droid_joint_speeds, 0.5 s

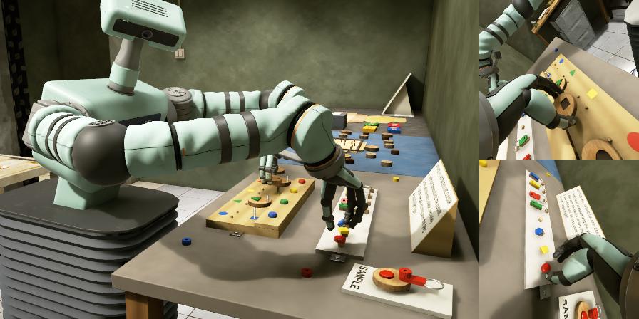R joints 97 59 -61 75 116 -71 6, 699 -167 852, 0 0 -100, 66 75 0, 27, tips 13 19 104, 20 59 105, 5 59 105. L joints 96 61 -59 110 125 -74 0, 506 48 857, 1 0 -100, -1 100 0, 46, tips 13 -10 104, 21 -68 105, 5 -70 105. Torso joints 90. Base. Camera 776 -846 1118, -35 91 -23, 93 37 1

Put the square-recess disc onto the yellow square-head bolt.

[0.00, 0.00, 0.00, 0.00, 0.00, 0.00, 0.00, 0.66, 0.000, 0.000, 0.000, 0.000, 0.000, 0.000, 0.000, 0.000, 0.000, -0.01, -0.01, 0.00, -0.01, 0.01, -0.01, -0.01, 0.61, 0.000, 0.000, 0.000, 0.000, 0.000, 0.000, 0.000, 0.000, 0.000, 0.000, 0.000, 0.000, 0.000]
